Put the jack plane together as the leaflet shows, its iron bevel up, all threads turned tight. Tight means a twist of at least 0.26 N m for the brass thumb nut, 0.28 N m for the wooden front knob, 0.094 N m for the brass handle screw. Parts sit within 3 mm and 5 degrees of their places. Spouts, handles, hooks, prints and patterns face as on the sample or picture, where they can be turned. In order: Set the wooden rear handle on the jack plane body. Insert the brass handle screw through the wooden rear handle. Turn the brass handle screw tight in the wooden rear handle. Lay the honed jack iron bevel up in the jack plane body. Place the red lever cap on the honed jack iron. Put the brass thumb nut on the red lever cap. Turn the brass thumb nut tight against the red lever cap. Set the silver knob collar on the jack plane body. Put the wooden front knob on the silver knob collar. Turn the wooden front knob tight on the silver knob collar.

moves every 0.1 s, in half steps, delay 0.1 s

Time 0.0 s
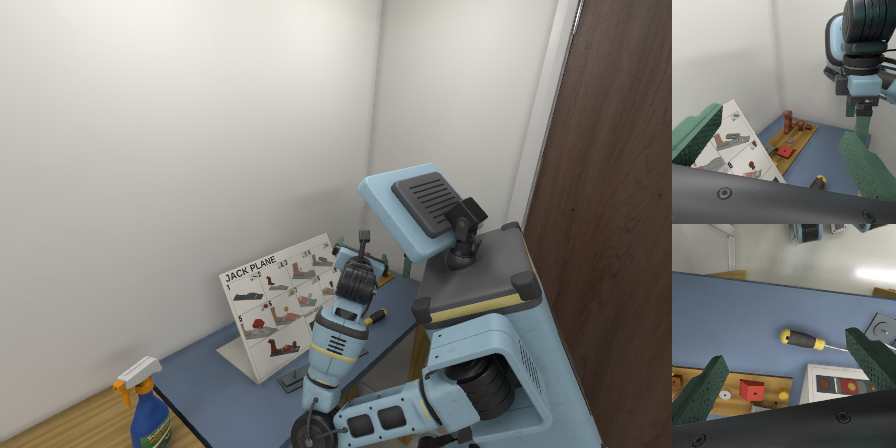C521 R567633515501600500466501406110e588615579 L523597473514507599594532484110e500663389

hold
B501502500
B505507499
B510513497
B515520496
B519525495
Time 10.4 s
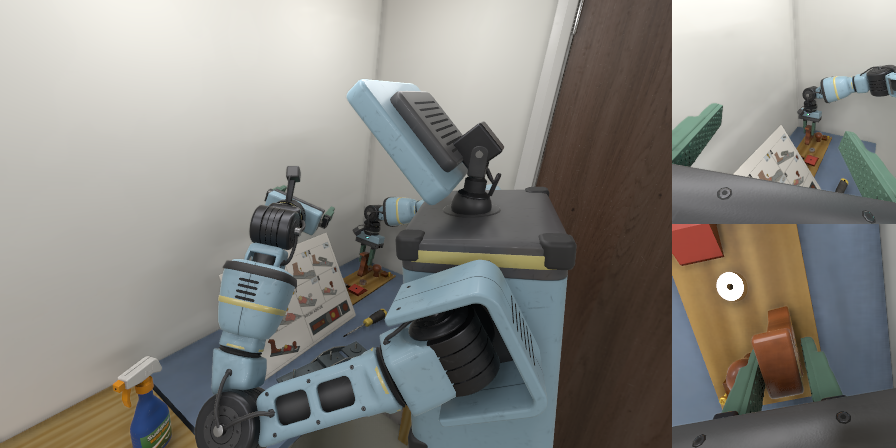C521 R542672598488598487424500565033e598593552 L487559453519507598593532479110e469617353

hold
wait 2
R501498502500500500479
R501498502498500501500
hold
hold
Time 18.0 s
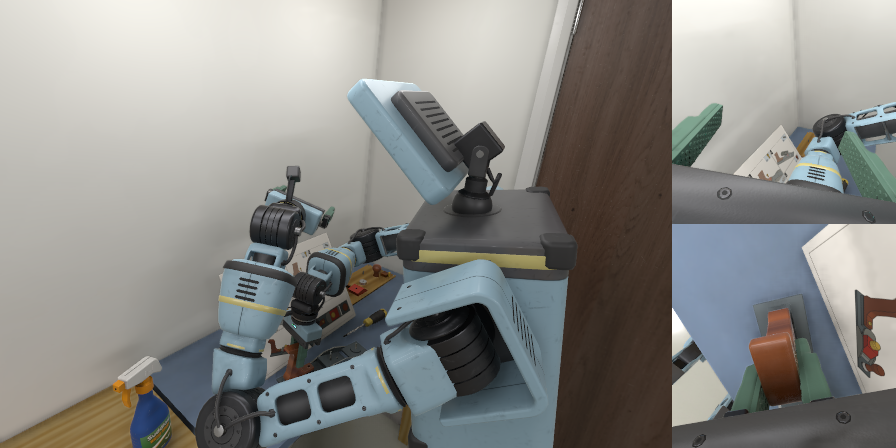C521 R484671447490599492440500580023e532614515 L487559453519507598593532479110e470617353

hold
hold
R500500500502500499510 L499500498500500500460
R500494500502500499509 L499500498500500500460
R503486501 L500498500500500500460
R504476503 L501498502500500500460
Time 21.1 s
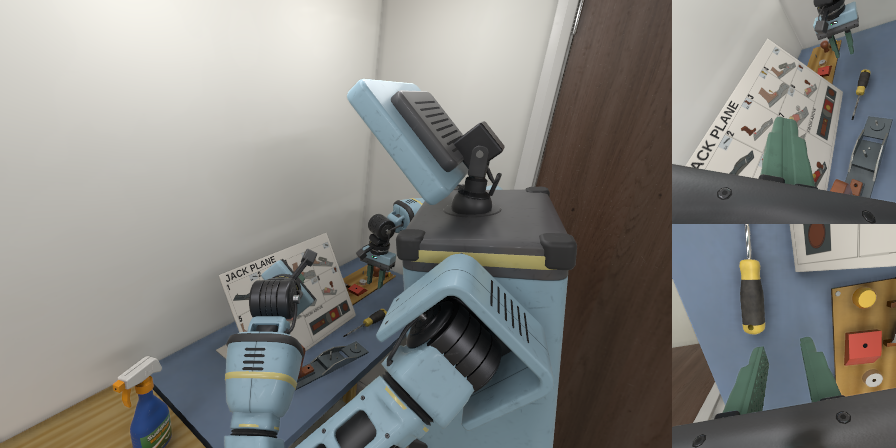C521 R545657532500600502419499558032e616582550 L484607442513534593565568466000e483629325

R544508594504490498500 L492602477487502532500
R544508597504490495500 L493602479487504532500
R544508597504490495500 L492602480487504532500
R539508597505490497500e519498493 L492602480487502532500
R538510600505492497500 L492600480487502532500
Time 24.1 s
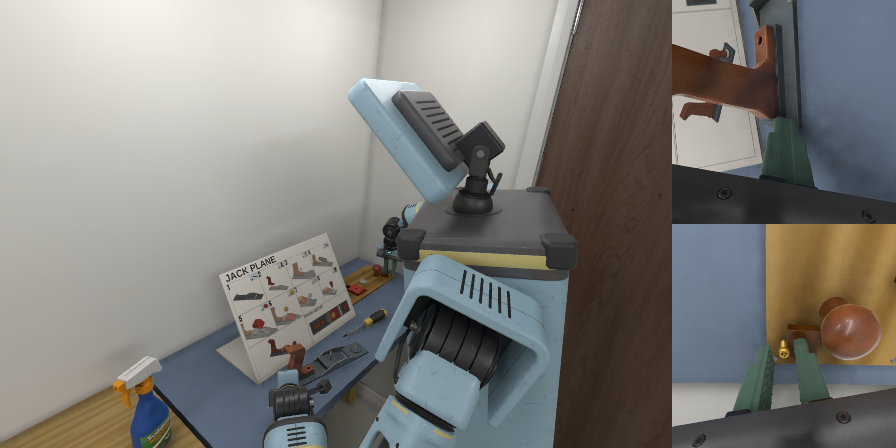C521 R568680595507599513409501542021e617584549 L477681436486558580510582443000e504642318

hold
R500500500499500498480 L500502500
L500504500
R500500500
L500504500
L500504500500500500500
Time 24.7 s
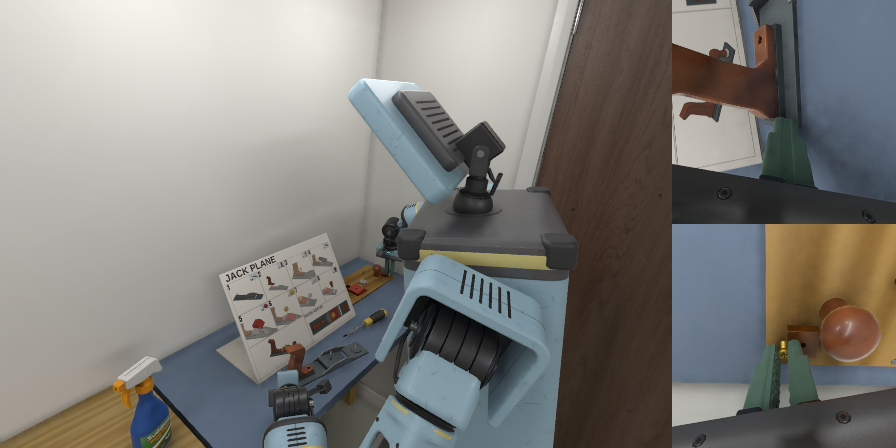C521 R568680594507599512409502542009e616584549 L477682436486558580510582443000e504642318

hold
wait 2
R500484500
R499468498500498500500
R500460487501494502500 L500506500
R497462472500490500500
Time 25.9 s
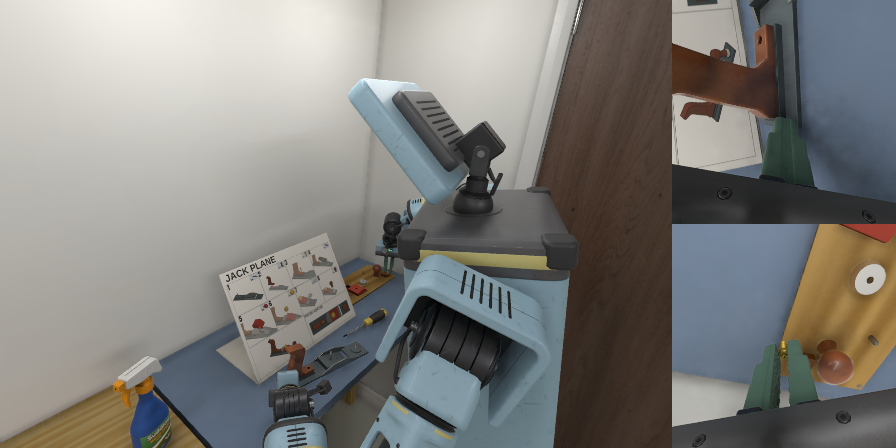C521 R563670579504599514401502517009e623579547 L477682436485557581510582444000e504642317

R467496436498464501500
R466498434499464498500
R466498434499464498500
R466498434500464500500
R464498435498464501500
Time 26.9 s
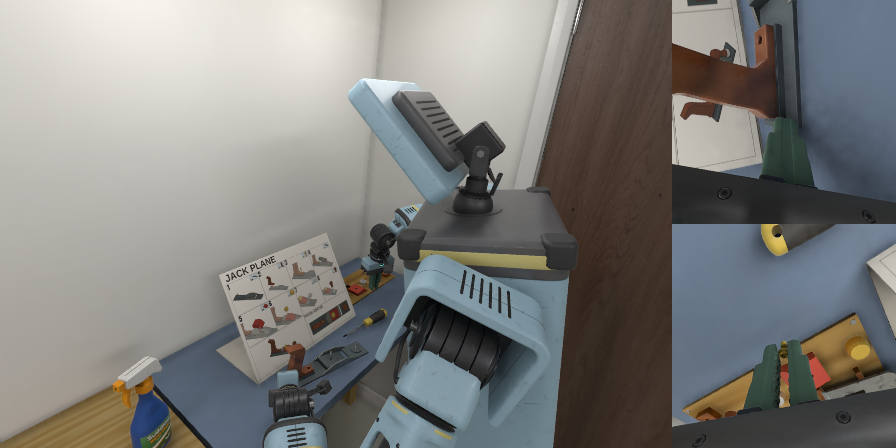C521 R544669543496599512414503450009e616584550 L477682436485557581510582444000e504642317

R464498435498464501500e461516507
R464500435499464498500e455518508
R463498438500464500500e451520505
R464500435500466500500
R464500435500466500500
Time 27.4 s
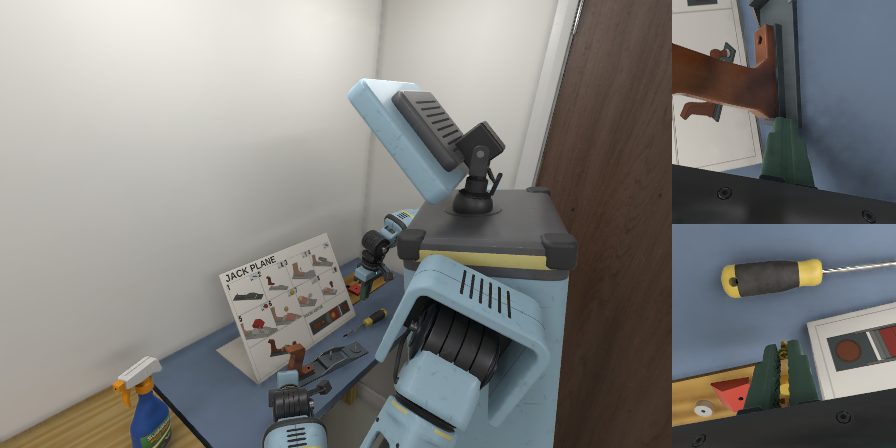C521 R534669525492599510436502423009e605589551 L477682436485557581510582444000e504642317

R464500435499464498500
R464500435497464499500
R464500435498464501500
R464500435500464500500
R464500435500464500500
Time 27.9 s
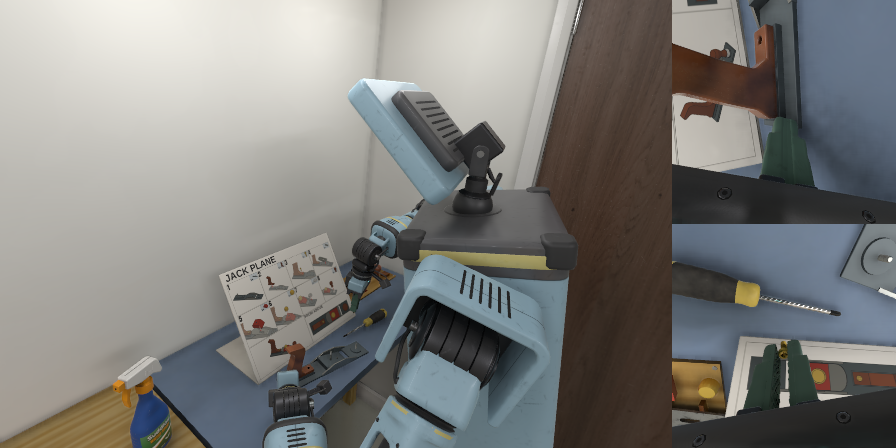C521 R524669507490599506466502406009e589596551 L477682436485557581510582444000e504642317

R463500438500464500500e430514487
R462500436500464500500
R464500435499464498500
R465500437499466498500
R463502438498466501500
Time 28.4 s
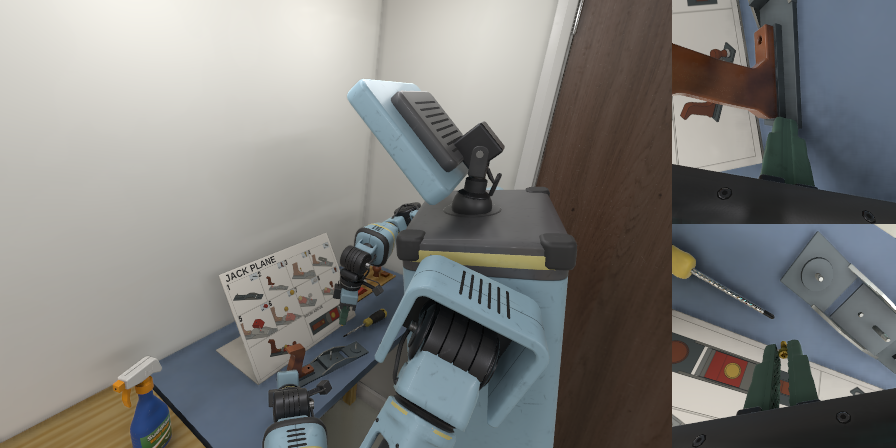C521 R514669489489599502500502400009e570601547 L477682436485557581510582444000e504642317

R462502436498464501500
R462502436500464500500
R462502436500464500500
R463502438500464500500
R463504438500464500500
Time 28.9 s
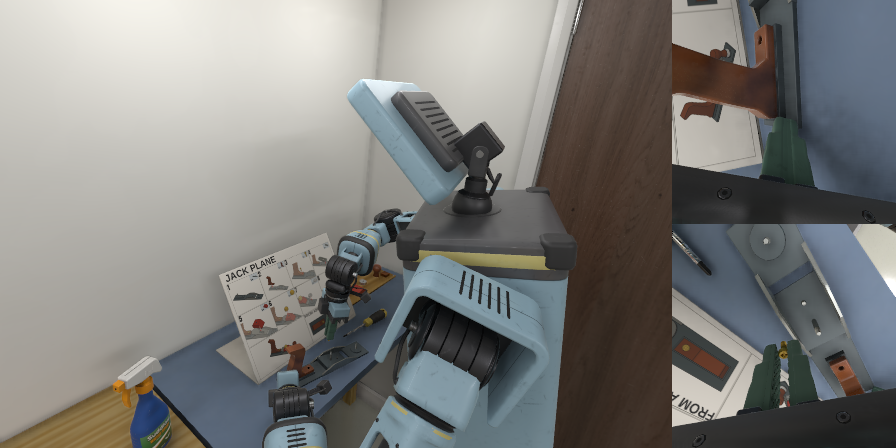C521 R504669471490599497534501406009e552605538 L477682436485557581510582444000e504642317

R462506436500466500500
R461508439500470500500
R463510442500476500500
R471516457498486501500
R482518473498494501500
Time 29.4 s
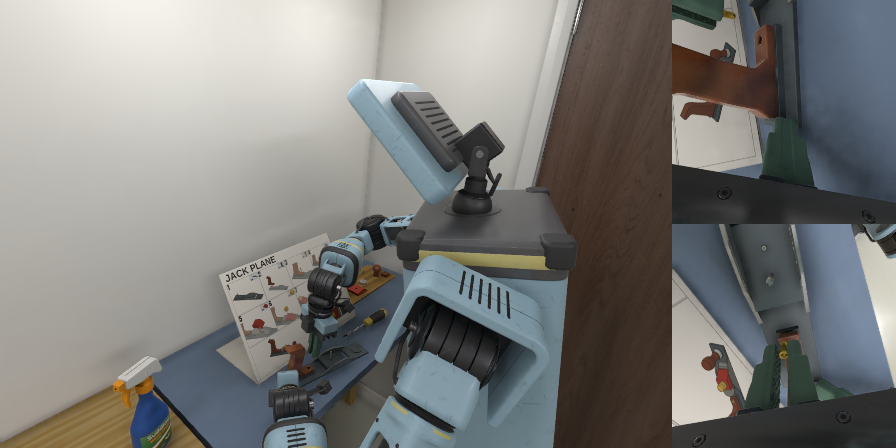C521 R494672455491599495559501419009e537606525 L477682436486557581510582444000e504642317

R493512490
hold
R498500501500500500500
hold
R500502500
R501508502
R500514504499500498500
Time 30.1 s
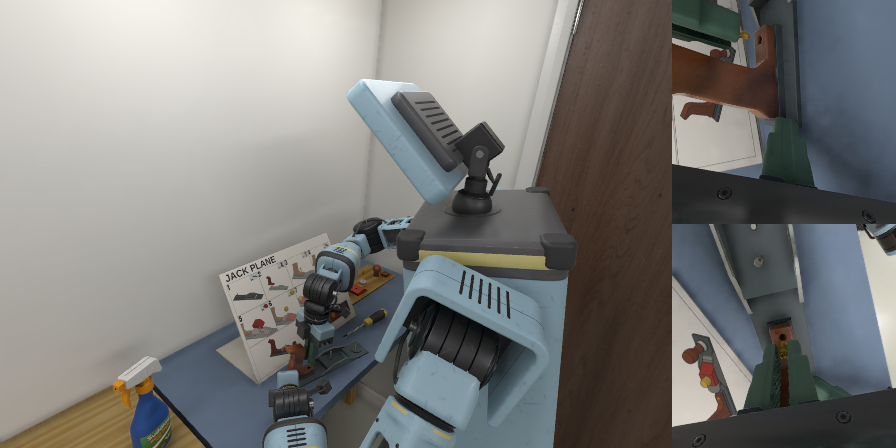C521 R492674452491599494560500420009e534608522 L477682436485557581510582444000e504642317

R499516503
R498512501
R497512499
R498512501
R500508500
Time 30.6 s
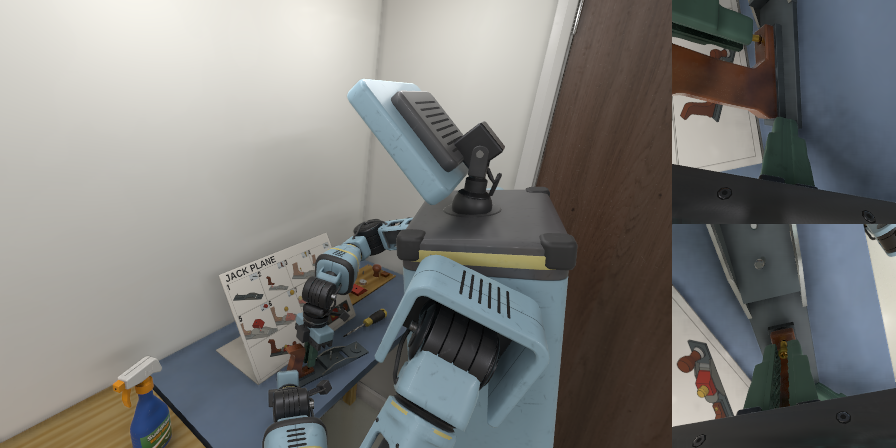C521 R492677453492599494560500420009e535609521 L477682436485557581509582444000e504642317

hold
hold
R500508500
R500514500
R500510500
hold
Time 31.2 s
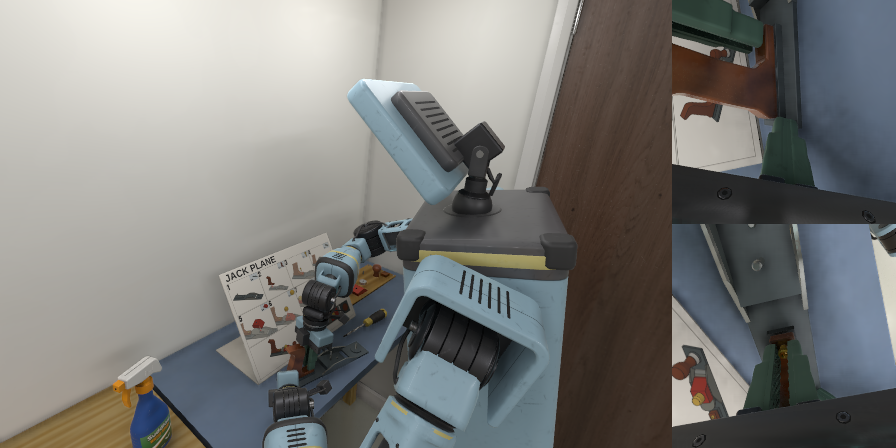C521 R492679453492599494560500420009e535610521 L477682436485557581509582444000e504642317

hold
R499508503
R497508504
hold
hold
R499502503
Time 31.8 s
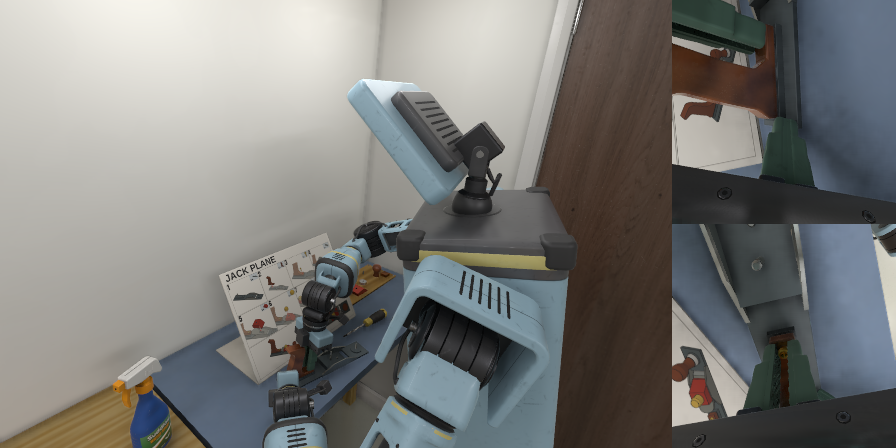C521 R491680453492599493560499420009e535611521 L477682436485557581509582444000e504642317

R501502502
R502502499
R504502498
hold
hold
R502504499
R501504502
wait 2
R501502502500500500508
R501500502500508500500
R500500500496544497500
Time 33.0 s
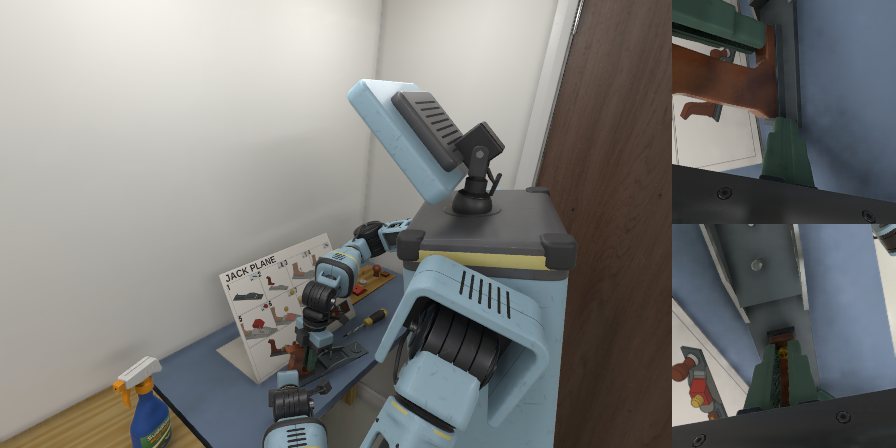C521 R491680453492599493560500420009e535611521 L477682436485557581510582444000e504642317

R502500499492584493500
R502500499489604492500
R502500499489608492500
R502500499489608492508
R502500499489608492500
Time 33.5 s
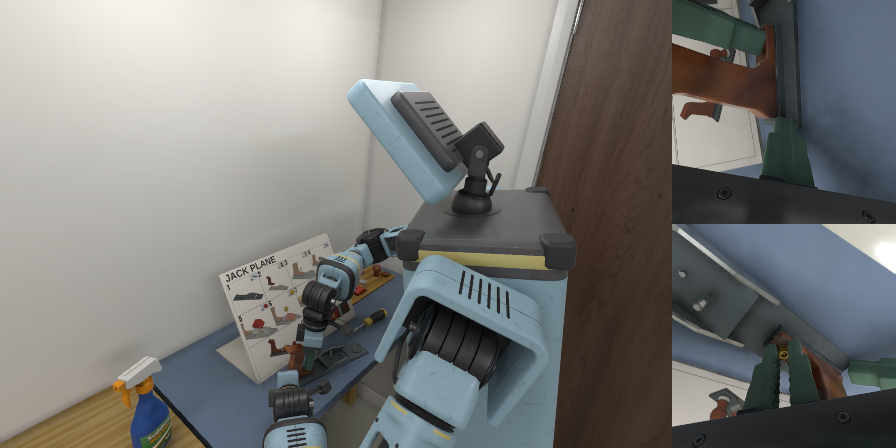C521 R492680453492599494489493401010e538617520 L477682436485557581510582444000e504642317

R501500497489606492500
R501500497489606492500
R501500497490606494500
R501500497490606494500e524540481
R501500497489606492500
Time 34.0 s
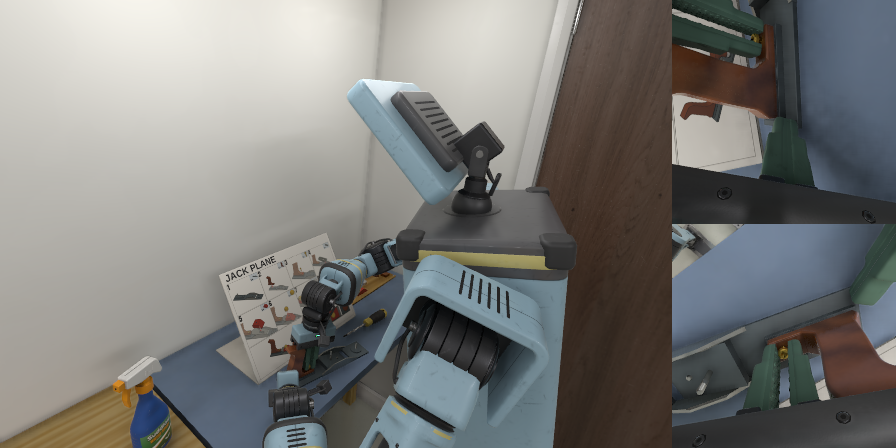C521 R492680453492599494410490458010e543626517 L477682436485557581510582444000e504642317

R501500497487606493500
R500500496490608494500
R500500496489606492500
R500500496487606493500
R500500496490606494500e524542465
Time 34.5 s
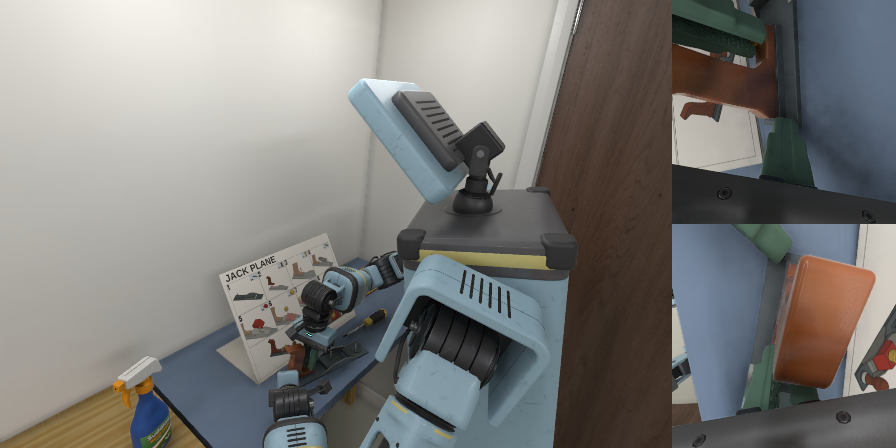C521 R492680453492599494417497556010e548636511 L477682436485557581510582444000e504642317

R500500496489608492500
R500500496487606493500
R500500496487606493500
R500500496489606492500
R500500496489604492500
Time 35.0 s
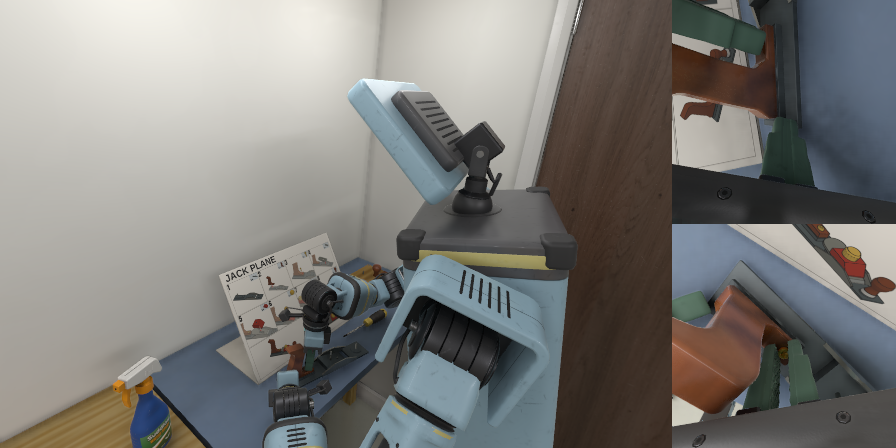C521 R492680453492599494505507600010e555646501 L477682436485557581510582444000e504642317

R501500497490602494500e511514478
R501500497490602494500e504502498
R501500497487602493500e503502496
R501500497487602493500e503504494
R501500497490602494500e501502497
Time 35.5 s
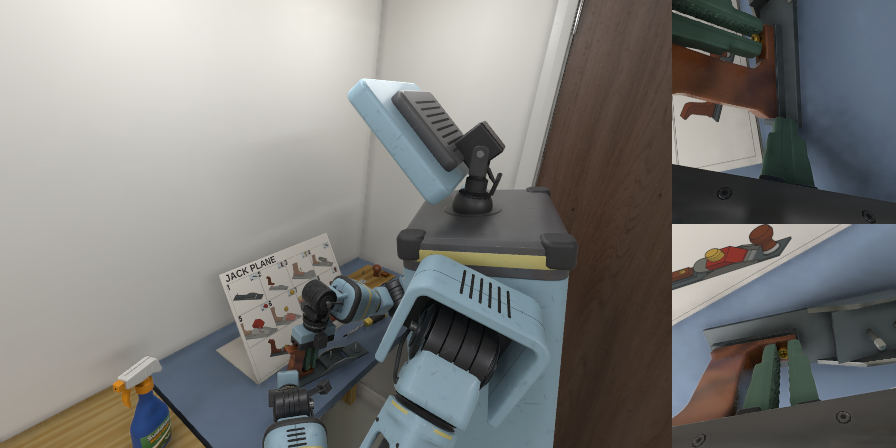C521 R492680453492599494586510550010e557649496 L477682436485557581510582444000e504642317

R501500497492602493500e497500499
R500500496489600492500
R500500496493574495500e509514475
R501500497496532497500
R501500497497506499500
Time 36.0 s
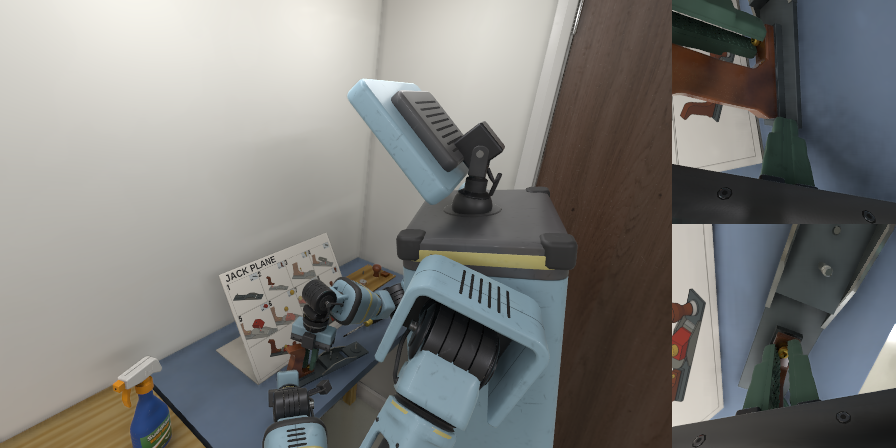C521 R492680453492599494593506463010e559651492 L477682436485557581510582444000e504642317

hold
R501500497500498500510
R501498497498498501505
R499494498496498505500e503496514
R498494501499472507500e487474554
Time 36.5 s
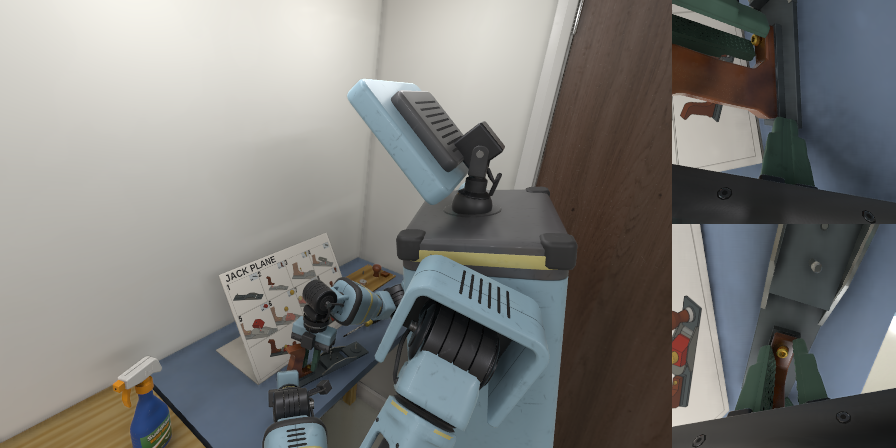C521 R492680453491599493592505460015e559651492 L477682436485557581510582444000e504642317

R499498503506428508500e464442591
R500500504511402508500e460436584
R500500504513396507500
R500502500511394508500
R500500500512396510500
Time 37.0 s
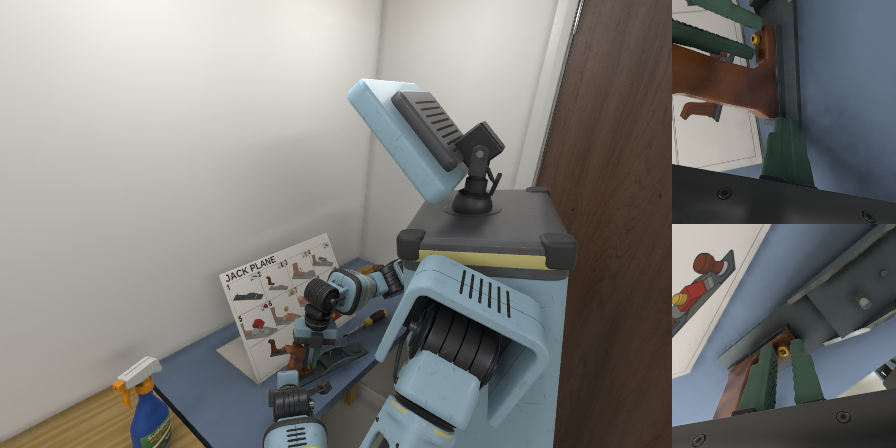C521 R492679453489599492596512525015e552639509 L477682436485557581510582444000e504642317

R499500503512396510500
R499500503511396508500
R498500501513396507500
R498500501514394509500
R500500500512394510500
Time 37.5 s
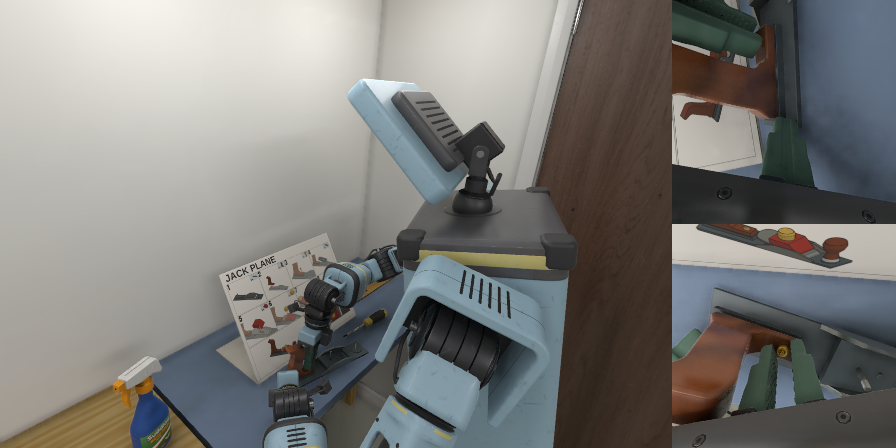C521 R492679453489599492530511595015e546629516 L477682436485557581510582444000e504642317

R500500500512396510500
R500500500511396508500
R498500501513396507500
R499500503514396509500
R500500500512394510500
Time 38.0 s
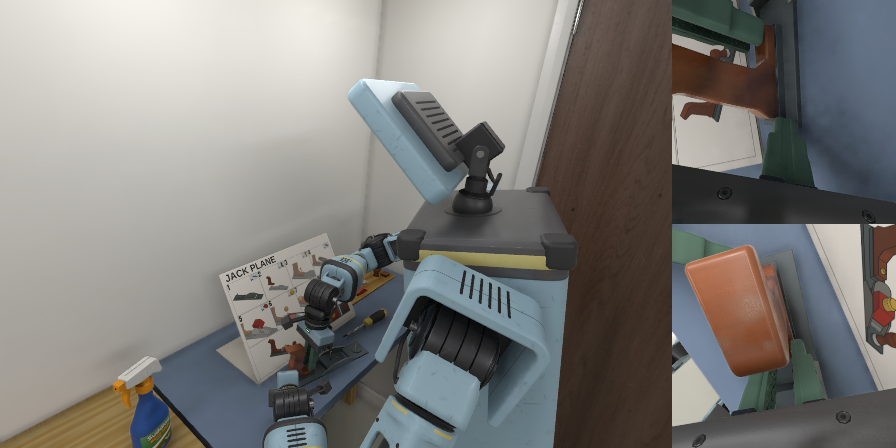C521 R492679453489599492435499576015e541620520 L477682436485557581510582444000e504642317

R500500500511394508500
R498500501513396507500
R498500501514396509500
R500500500511396508500
R500500500511396508500
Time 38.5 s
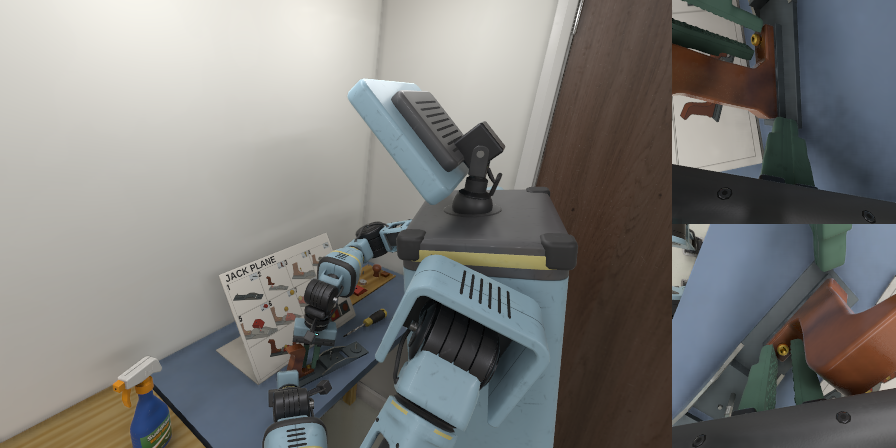C521 R491679453489599492402488486015e536611522 L477682436485557581510582444000e504642317

R498500501514394509500
R498500501514394509500
R498498501513396507500
R501500502513396507500
R501500502512394510500
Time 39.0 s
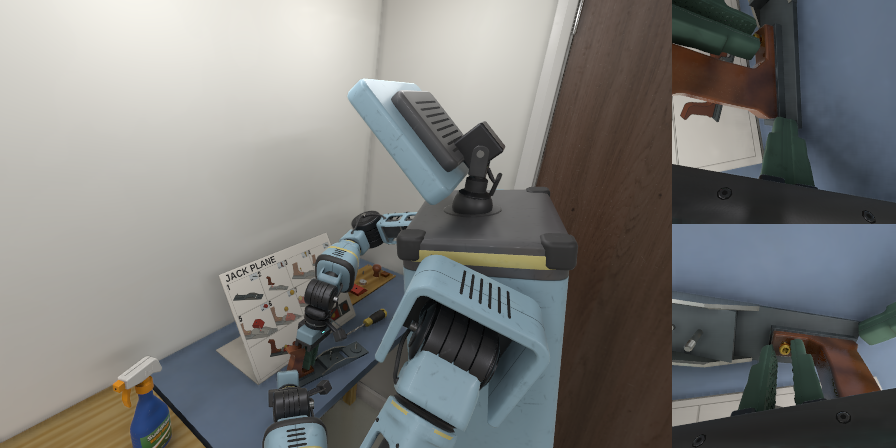C521 R491679453489599492461488409015e532602522 L477682436485557581510582444000e504642317

R500500500511396508500
R498500501513396507500e482464491
R498500501514396509500
R498500501514396509500
R498502501510422506500
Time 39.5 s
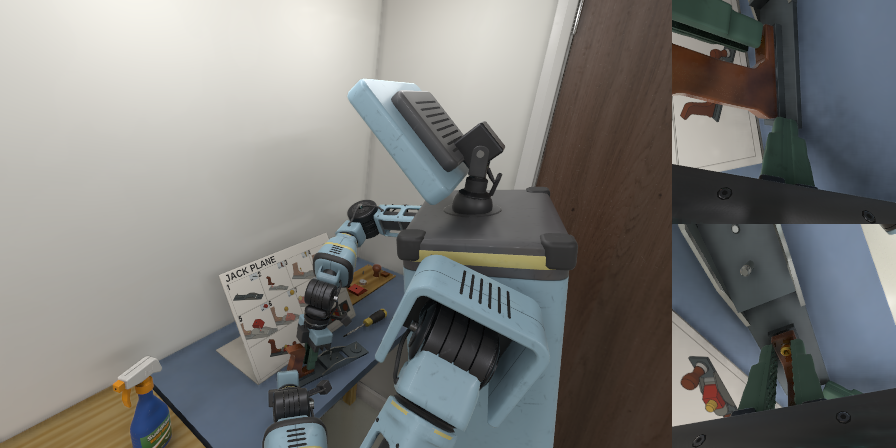C521 R491679453489599492556499417015e528593521 L477682436485557581510582444000e504642317

R498508501504466503500
R499510503
R499508503
hold
hold
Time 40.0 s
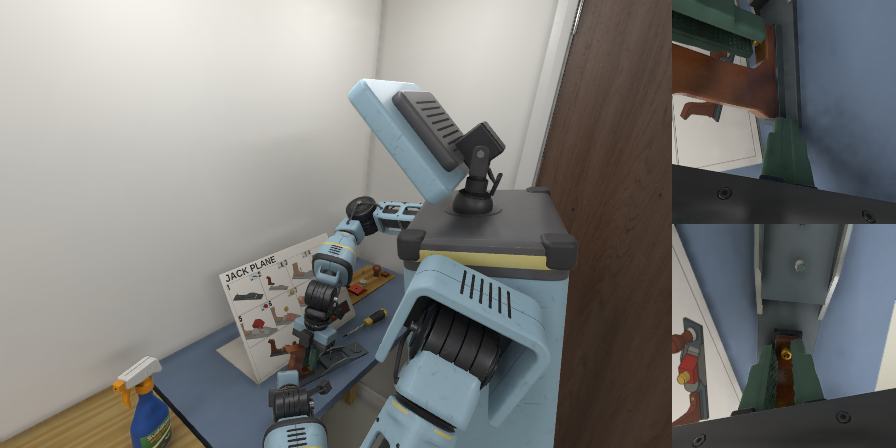C521 R491680453489599492582504443015e527591520 L477682436485557581509582444000e504642317

R500502500500502500497
R501498497500508500496
R499498498496546497497
R499498498490586494500
R499498498486604491500
R498498501486606491500
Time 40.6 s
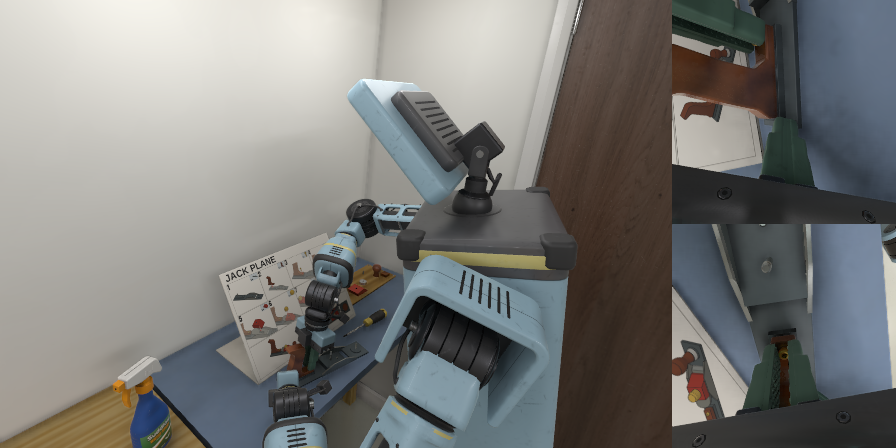C521 R492679453489599492558500418010e528594520 L477682436485557581510582444000e504642317

R498498501486608491500
R498498501487608493500
R498500501487608493500e513526504
R498500501486606491500
R499500503486606491500
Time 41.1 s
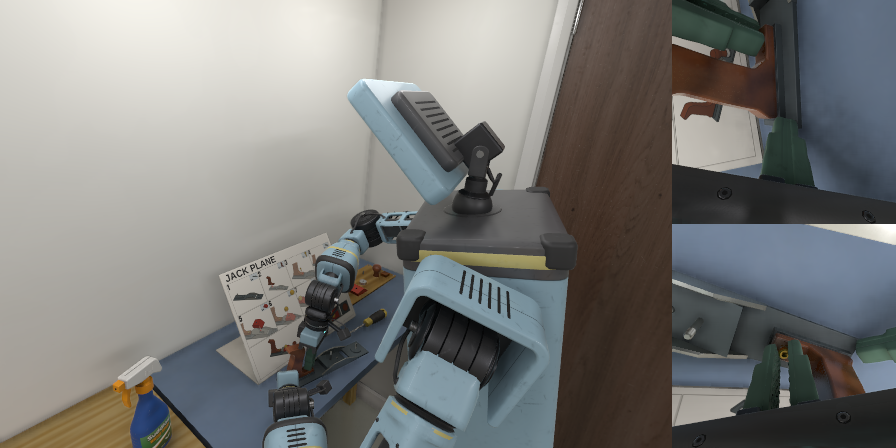C521 R492679453489599492461488409010e532602522 L477682436485557581510582444000e504642317

R499500503486608491500
R499500503488608490500
R501500502488606490500
R501500502486606491500
R501502502486606491500
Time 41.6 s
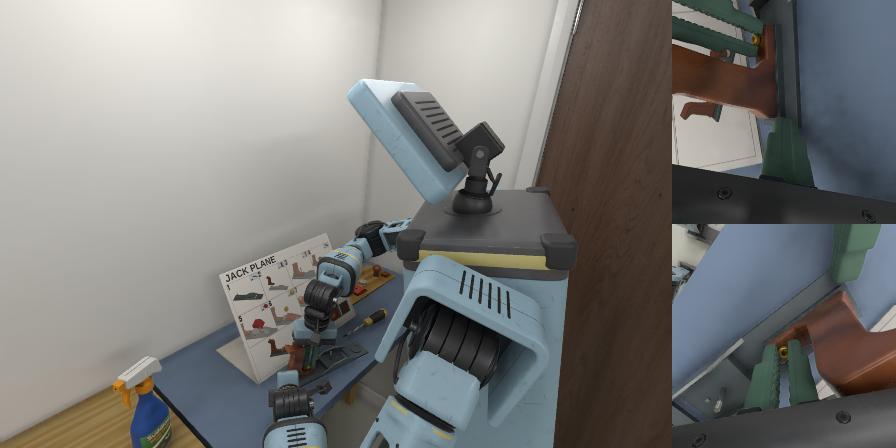C521 R491679453489599492401488488010e537612522 L477682436485557581510582444000e504642317

R501502502488606490500e515528494
R500502500488606490500
R500502500488608490500
R500502500488606490500
R500502500488606490500
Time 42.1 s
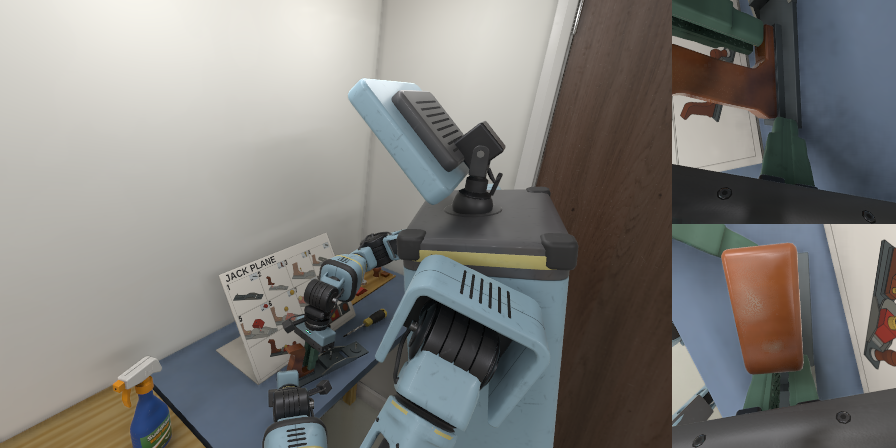C521 R492679453489599492438500579009e542621520 L477682436485557581510582444000e504642317

R500502500486606491500
R500502500487606493500
R500502500488606490500
R500502500488606490500
R500502500486606491500
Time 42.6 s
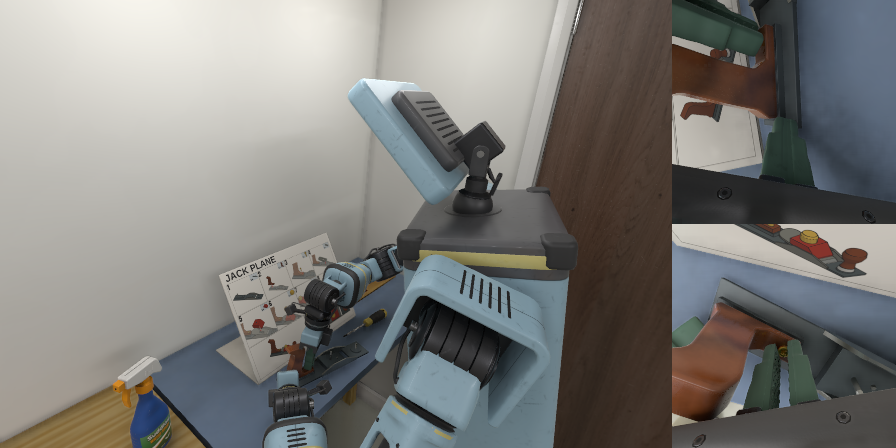C521 R492679453489599492535511593009e547631516 L477682436485557581510582444000e504642317

R500502500486606491500
R500502500486608491500
R500502500488608490500e519532472
R500502500488606490500
R500502500486606491500
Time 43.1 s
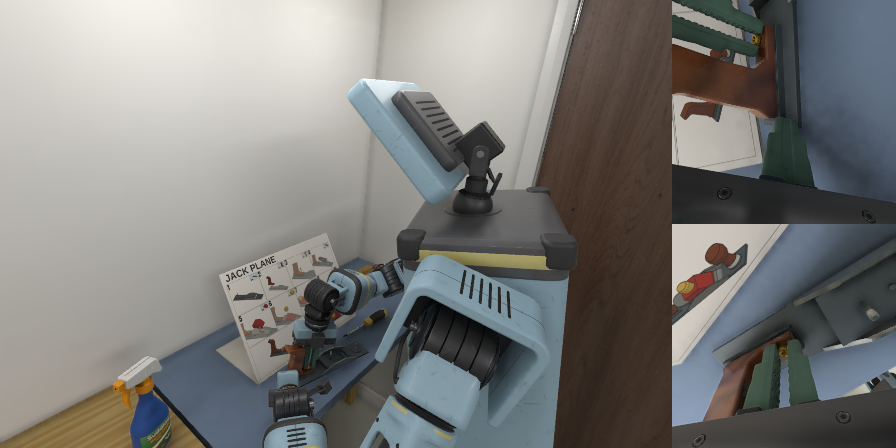C521 R492679453489599492598512517009e553641508 L477682436485557581510582444000e504642317

R500500500486598491500
R500500500493560495500
hold
R500500500500504500500
hold
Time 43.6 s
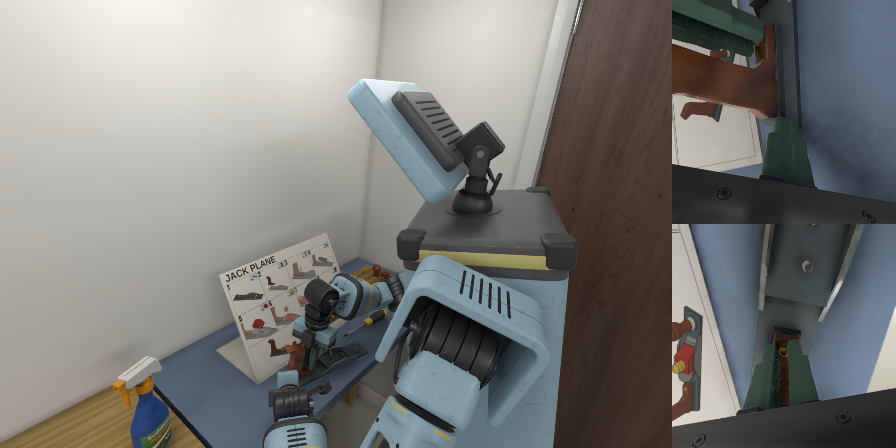C521 R492679453489599492587506451009e557647501 L477682436485557581510582444000e504642317

hold
R500498500500498500506
R500494500502490499500
R500494500505454502500
R497498499510414506500e472460546
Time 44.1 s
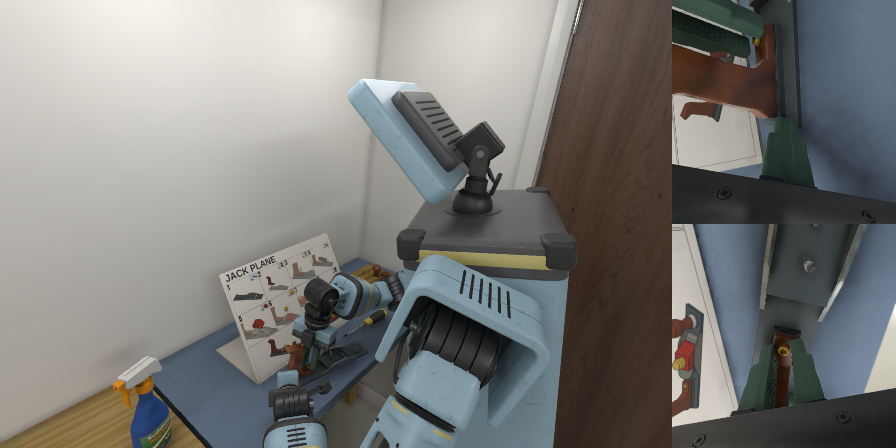C521 R492679453490599492590506457015e557647501 L477682436485557581510582444000e504642317

R498500501514398509500e467446558
R499500503514394509500
R501500502511394508500
R500500500511394508500
R500500500513394507500
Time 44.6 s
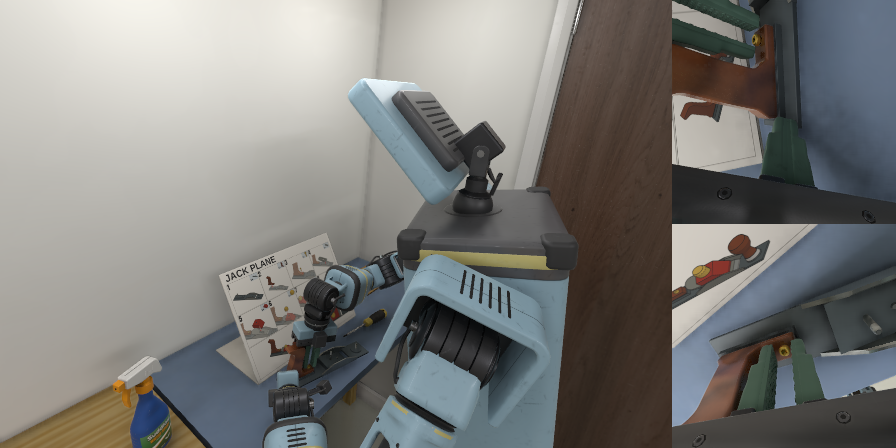C521 R492679453489599492584513552015e549635513 L477682436485557581510582444000e504642317

R500500500513394507500
R500500500511392508500
R500500500511394508500
R500500500511394508500
R500500500511392508500
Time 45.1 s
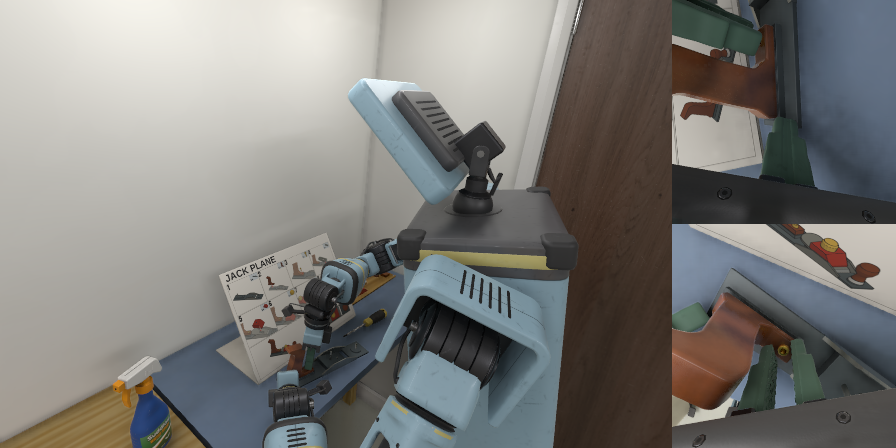C521 R492679453490599492499508600015e544625518 L477682436485557581510582444000e504642317

R498498501512394510500
R498498501514394509500
R500500500513394507500
R500500500511394508500
R500500500511392508500
